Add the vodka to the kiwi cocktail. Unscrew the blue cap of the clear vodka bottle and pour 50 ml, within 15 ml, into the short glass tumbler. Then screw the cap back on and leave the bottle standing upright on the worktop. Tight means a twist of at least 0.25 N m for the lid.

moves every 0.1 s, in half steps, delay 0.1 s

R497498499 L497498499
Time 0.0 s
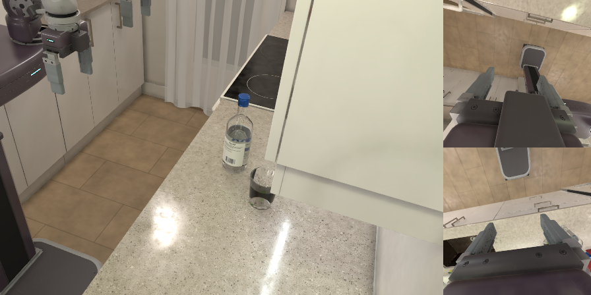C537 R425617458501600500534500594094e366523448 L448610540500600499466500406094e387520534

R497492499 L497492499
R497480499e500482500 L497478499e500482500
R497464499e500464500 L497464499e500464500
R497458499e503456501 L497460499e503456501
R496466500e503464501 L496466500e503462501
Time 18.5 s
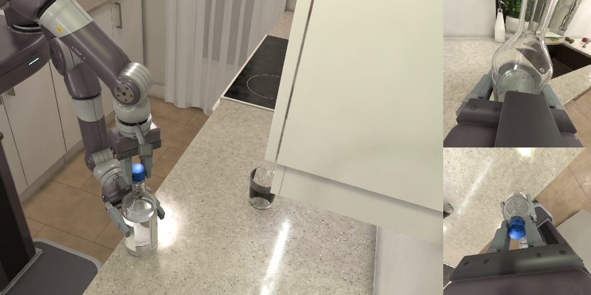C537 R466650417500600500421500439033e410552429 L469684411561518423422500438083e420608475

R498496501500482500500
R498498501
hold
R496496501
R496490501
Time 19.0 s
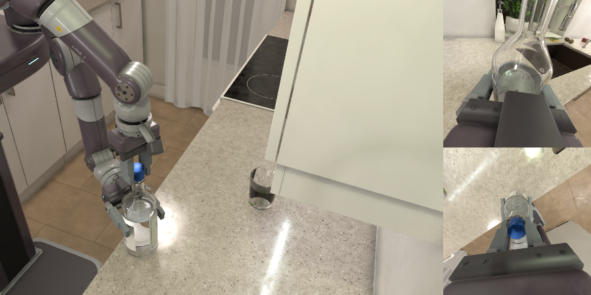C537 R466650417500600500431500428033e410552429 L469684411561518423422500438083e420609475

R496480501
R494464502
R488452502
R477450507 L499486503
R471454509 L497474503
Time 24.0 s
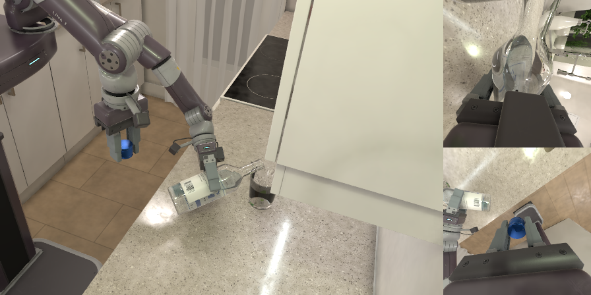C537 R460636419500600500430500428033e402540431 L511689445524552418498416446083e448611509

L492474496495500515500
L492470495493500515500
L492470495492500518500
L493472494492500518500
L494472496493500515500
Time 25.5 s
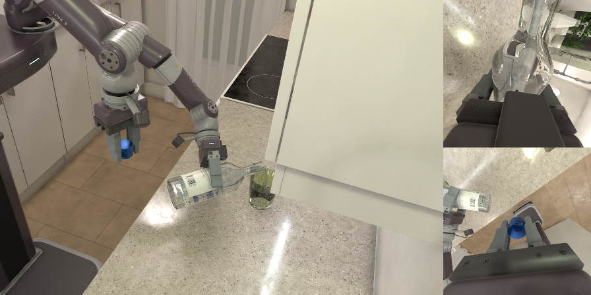C537 R460636419500600500430500428033e402540431 L510685443518551416508414450083e448612510

L495518504504500483500
L497514503505500485500
L497504503504500492500
hold
hold
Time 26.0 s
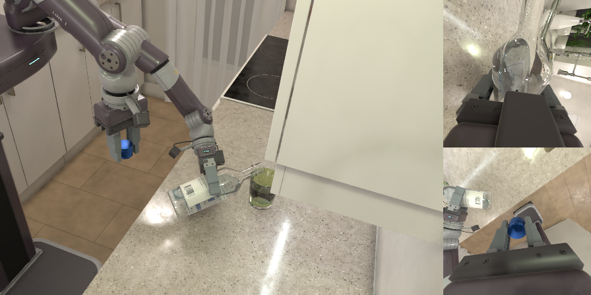C537 R460636419500600500430500428033e402540431 L511691443524552418497416446083e447615509

hold
hold
hold
L491490499
hold
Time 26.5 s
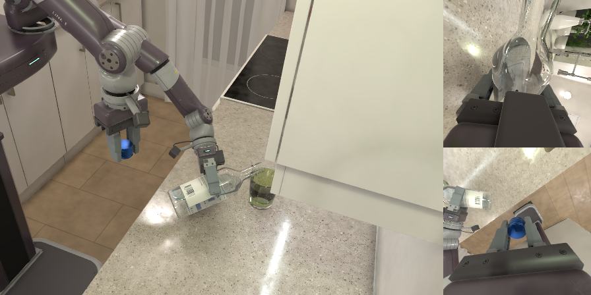C537 R460636419500600500430500428033e402540431 L511691443524552418498416446083e447615509

hold
hold
hold
hold
hold
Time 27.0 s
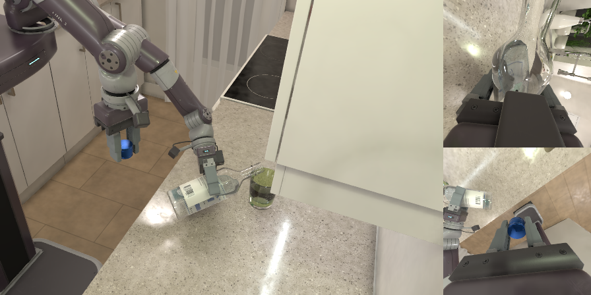C537 R460636419500600500430500428033e402540431 L511690442524552418498416446083e447614508

L493492503
hold
hold
hold
hold
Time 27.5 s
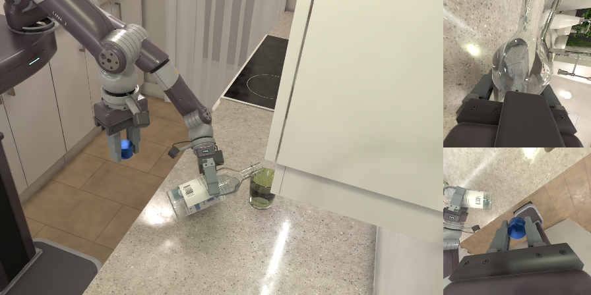C537 R460636419500600500430500428033e402540431 L510691443524552418498416446083e447614508

hold
hold
hold
hold
hold
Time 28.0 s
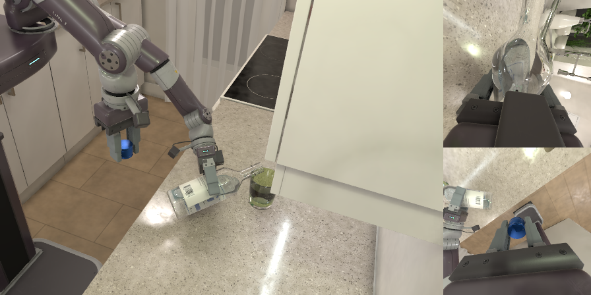C537 R460636419500600500430500428033e402540431 L510691443524552418498416446083e447614508

hold
hold
hold
hold
hold
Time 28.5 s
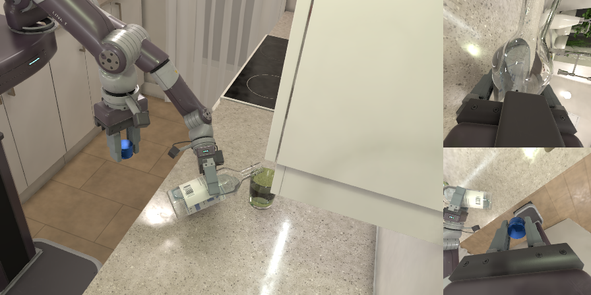C537 R460636419500600500430500428033e402540431 L510691443524552418498416446083e447614508

L496488512499500498500
L498484518502500493500
L499484515504500488500
L498488507506500483500
L495488498508502476500
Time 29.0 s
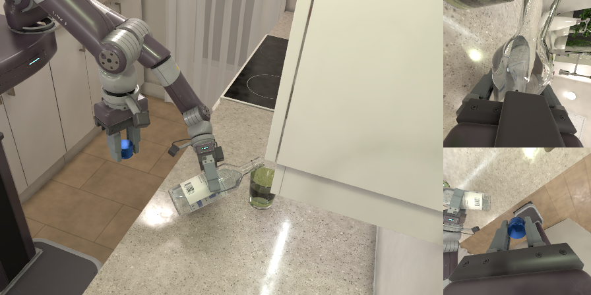C537 R460636419500600500430500428033e402540431 L511689445529552420491418444083e448610509

L489484489508504471500
L478480482508504469500
L469476475508504469500
L461472470508506469500
L458470467508508469500
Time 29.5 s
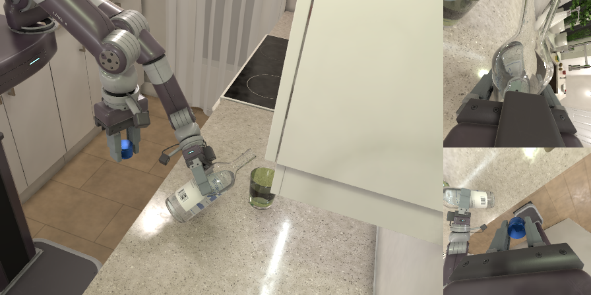C537 R460636419500600500430500428033e402540431 L508686441542549423467429437083e447603503

L455472466509508467500e485476461
Re506504498 L453476464507506467500e483482459
L451478465508506469500
L450480463508508469500
L450478463507508467500
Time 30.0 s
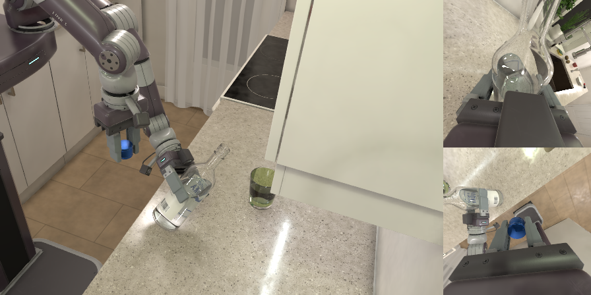C537 R460636419500600500430500428033e402540431 L497681431552540425444450434083e441596493

L448482464507506467500
L446484463507506467500
L446488463507508467500
L446490463507508467500
L444492465507506467500
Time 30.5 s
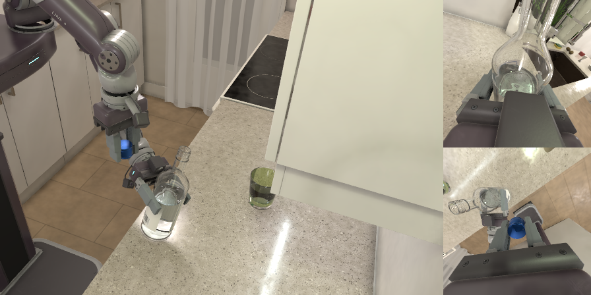C537 R460636419500600500430500428033e402540431 L483679421559528424428476435083e432597483

R501502502 L445498467508506469500
R504506500 L448504468507506474500
R511516500 L456512474504504482500
R515524499 L468518482502502489500
R517528500 L481518490
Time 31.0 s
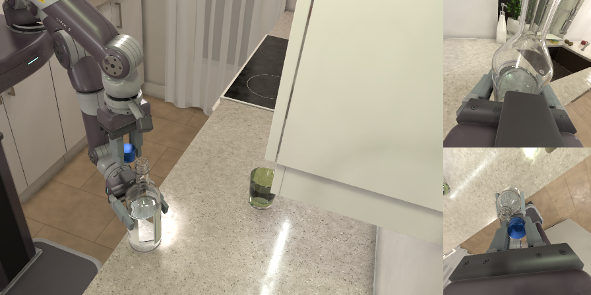C537 R462638418500600500430500428033e404542430 L471681413561518423422498437083e422604475

R517526500 L488510496
R513518501 L492502501
R507510502
hold
hold
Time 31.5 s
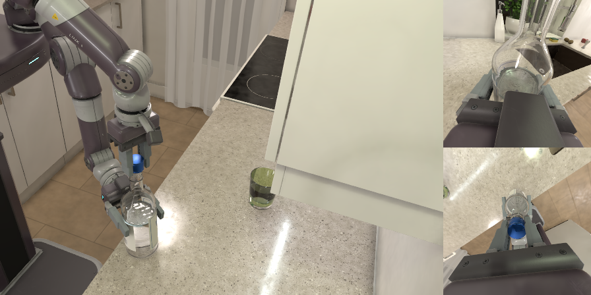C537 R466644418500600500430500428033e408549430 L469684411561518423422500438083e420608474

R496498501
hold
hold
hold
R499496503
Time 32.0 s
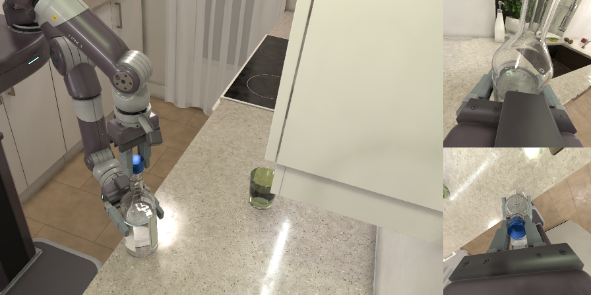C537 R466644417500600500430500428033e408549430 L469684411561518423422500438083e420608474

hold
R499498503
hold
hold
hold
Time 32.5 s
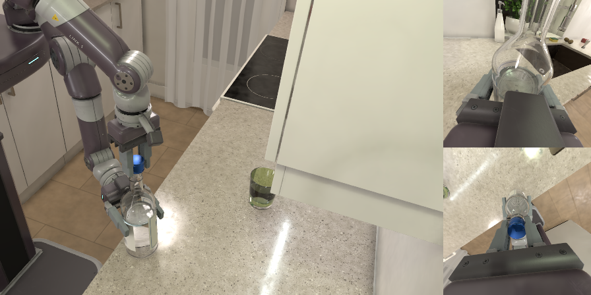C537 R466644417500600500430500428033e409549430 L469684411561518423422500438083e420608474

L498498501501500502500
L500498500503500503500
hold
L499496503
hold
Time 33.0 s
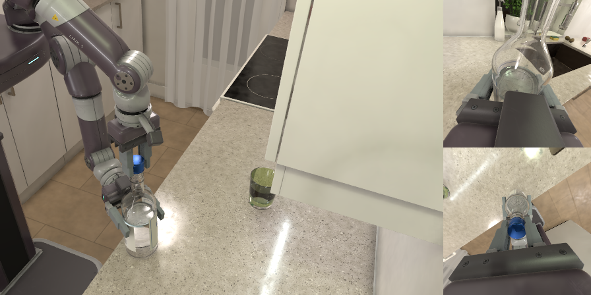C537 R466644417500600500430500428033e409549430 L469684411561520423422499438083e420607474

hold
R497502503
R495506504
R494508502
R494506500
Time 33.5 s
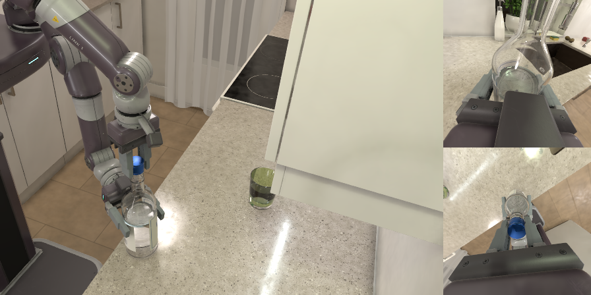C537 R466645417500600500430500428033e409549430 L469684411561520423422499438083e420607474

R498502501
R501500502
R502500506
R499500509
R495500508
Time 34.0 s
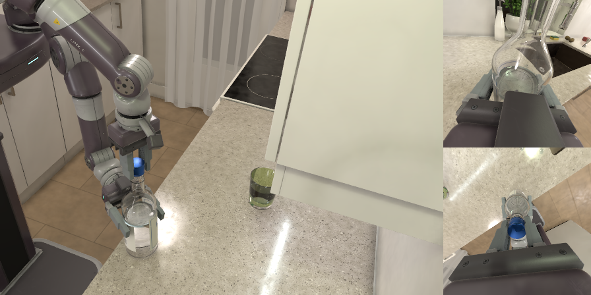C537 R467646417500600500430500428033e409550429 L469684411561520423422499438083e420607474

R491498505
R494500502
R497502499
hold
hold
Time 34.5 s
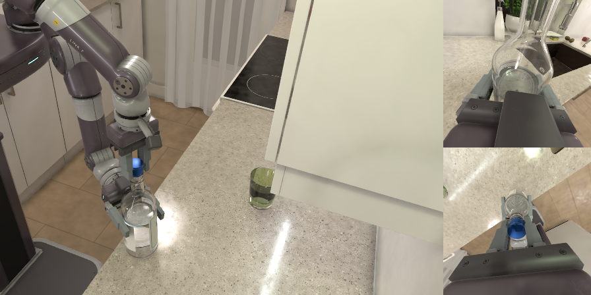C537 R466647418500600500430500428033e409550429 L469684411561520423422499438083e420607474

R499498503
hold
hold
R497504503
R497510503
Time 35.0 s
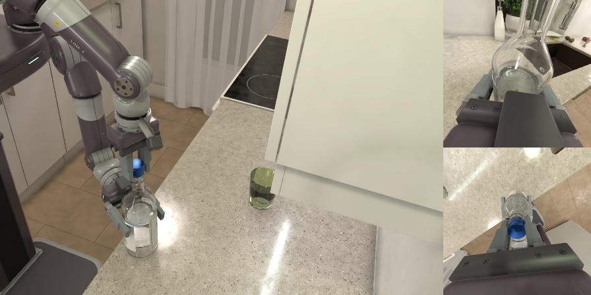C537 R466647417500600500430500428033e409551429 L469684411561520423422499438083e420607474

R497514503
R497512503500506500500
R497506503498534501500
R496502501498568501500
R494500502499594503500
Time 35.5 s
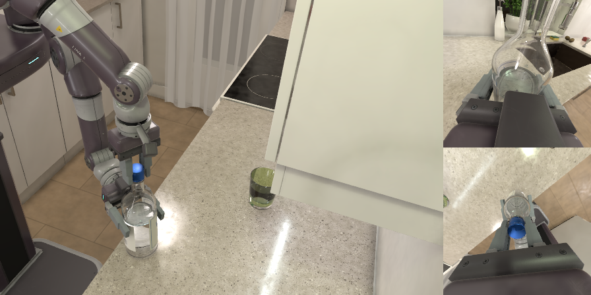C537 R466650418501600500419501441033e410552429 L469684411561520423422499438083e420607474

R493500503499608503500
R493500503499614503500
R493500503500616504500
R493500505500616506500
R491500505500614506500
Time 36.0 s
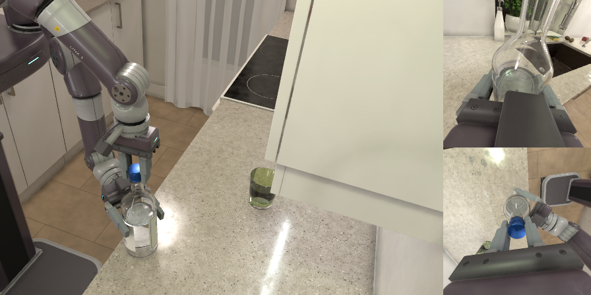C537 R466651418503600500408502538033e410552429 L469684411561520423422500438083e420607474

R491500505500616506500
R490500508502618506500
R492500507502616506500
R492500507502614506500
R495500508504614505500
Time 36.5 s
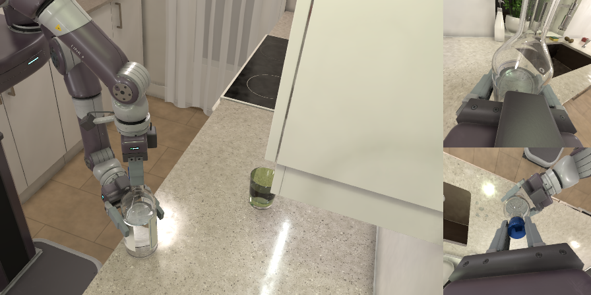C537 R466651418502600499489502599033e410552430 L469684411561519423422499438083e420608474

R495500508503616503500
R495500508503616503500
R495500508503616503500
R496500506503616503500
R496500506503616503500
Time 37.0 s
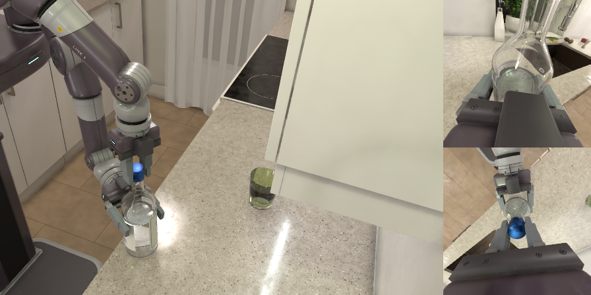C537 R466651418501600499582500557033e410552430 L469684411561519423422498438083e420608474

R496500506501616504500
R496500506501616504500
R496500506501616504500
R496500506501612504500
R495500504501604504500
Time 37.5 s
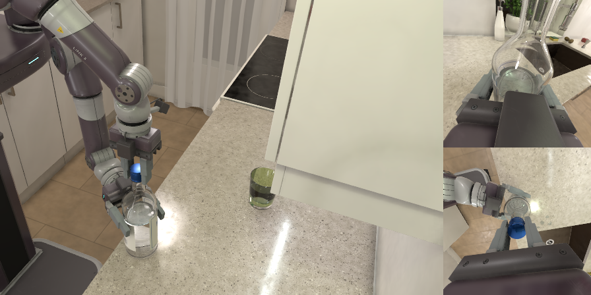C537 R467651418501600499589498455033e410553430 L469684411561520423422498438083e420607474

R495500504501586504500
R496500506501552504500
R496500506501524504500
hold
hold
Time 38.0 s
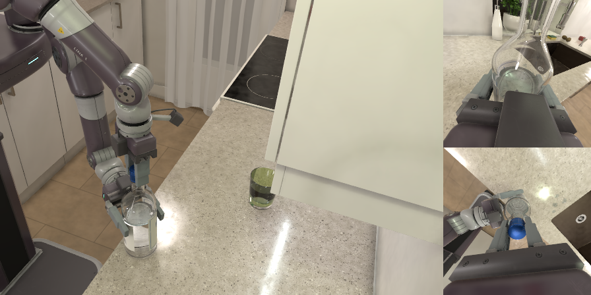C537 R467651418501600499558499418034e410553430 L469684411558520421420498440083e421607475

R496500506503506501523 L501498502500494496511
hold
hold
L500500504502496499500
R498496501500502500537 L498500505
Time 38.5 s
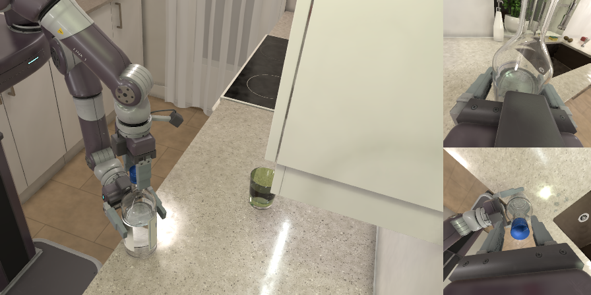C537 R466651418500600500556500417057e410554430 L469684411560519423421500438094e420608474

R498488501 L493498509
R499476503 L485496516
R493456505 L473492531
R487440505 L462492546
R475436507 L453490558
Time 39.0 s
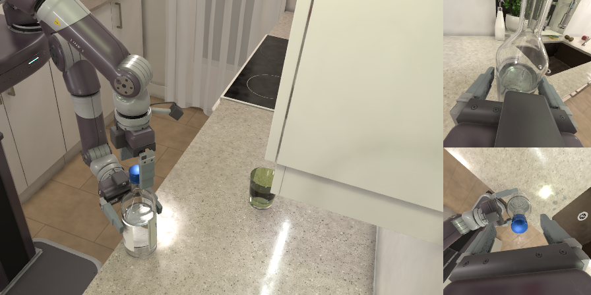C537 R466645418500600500555500417094e409551430 L465684416561520423422500438094e420606474

R465444509 L447490565
R469458509 L450490561
R481474505 L458492552
R493488503 L471494536
L482496522498500501500
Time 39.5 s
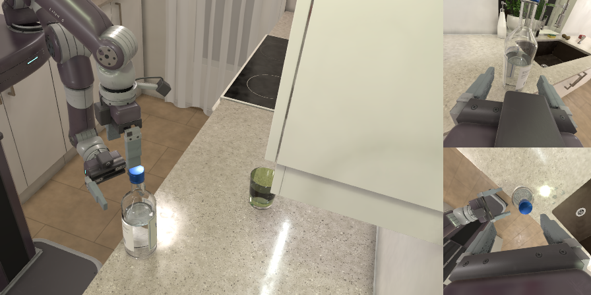C537 R459634419500600500555500417094e402540431 L453682431561520423422501438094e419601476

R499498503 L491498510
hold
hold
hold
L499498503
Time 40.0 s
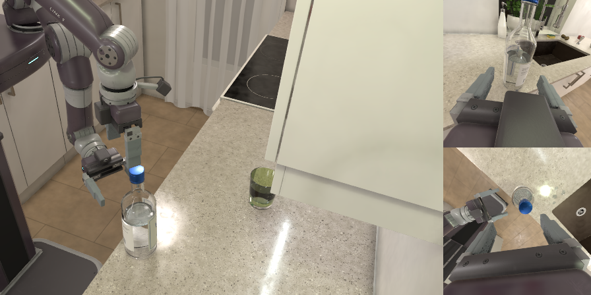C537 R460634419500600500555500417094e401540431 L452681432561520423422500438094e418601476

L501502504
hold
L501500502
hold
hold
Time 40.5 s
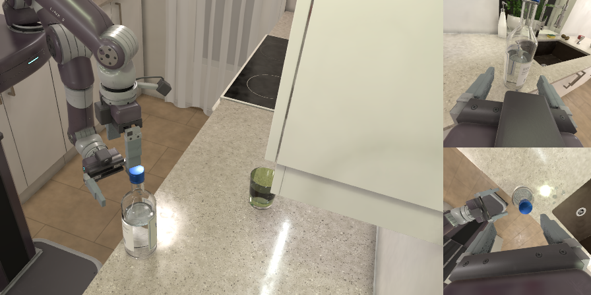C537 R460634419500600500555500417094e402540431 L453682433561520423422500438094e419602476

hold
hold
hold
hold
hold
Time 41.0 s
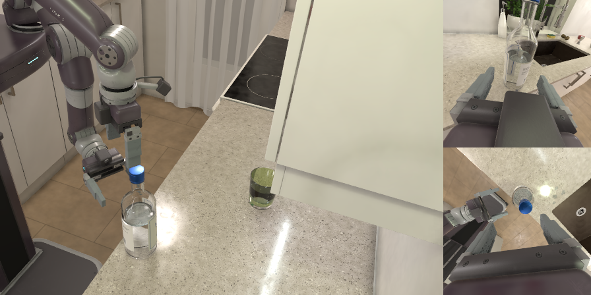C537 R460634419500600500555500417094e401540431 L453682433561520423422500438094e419602476

hold
hold
hold
hold
hold
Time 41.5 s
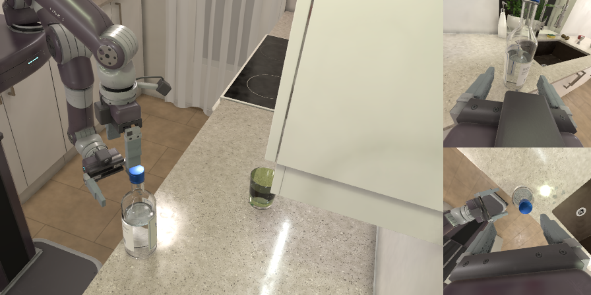C537 R460634419500600500555500417094e401540431 L453682433561520423422500438094e419602476

hold
hold
hold
hold
hold
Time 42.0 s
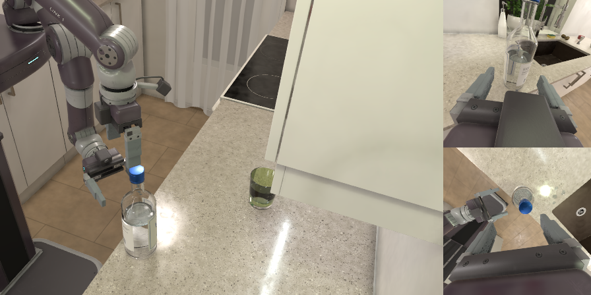C537 R460634419500600500555500417094e401540431 L453682433561520423422500438094e419602476

done
